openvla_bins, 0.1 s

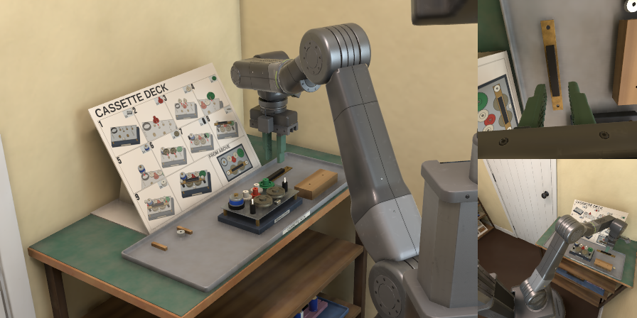R 88 -7 1662, 4 92 40, 80 21 -56, 26. Base. Camera 1531, -4 -92 -40

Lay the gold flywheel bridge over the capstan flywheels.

128 128 129 128 128 128 60 128 128 128
